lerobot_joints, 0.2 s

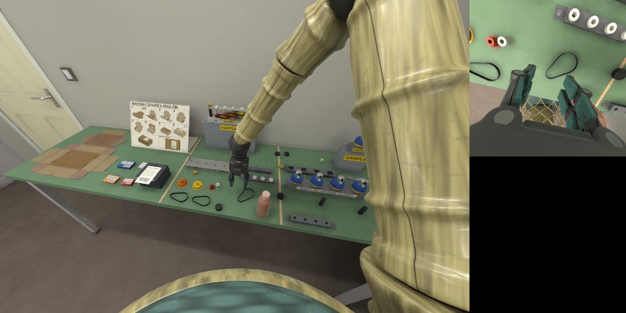R joints 138 0 21 116 -33 -28 -119, 634 -50 989, 0 -1 -100, -26 -97 1, 54. Torso joints 719. Base. Camera 135 -5 1576, 76 -4 -65, -5 -100 0
{"j1.pos": 138.2, "j2.pos": 0.4, "j3.pos": 21.3, "j4.pos": 116.3, "j5.pos": -33.0, "j6.pos": -27.8, "j7.pos": -119.3, "grip.pos": 48, "t1.pos": 718.7, "forward.pos": 0.0, "left.pos": 0.0, "turn_left.pos": 0.0}

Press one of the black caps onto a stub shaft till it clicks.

{"j1.pos": 137.6, "j2.pos": -4.5, "j3.pos": 23.7, "j4.pos": 117.1, "j5.pos": -31.5, "j6.pos": -25.1, "j7.pos": -115.5, "grip.pos": 48, "t1.pos": 717.2, "forward.pos": 0.1, "left.pos": 0.0, "turn_left.pos": 0.0}
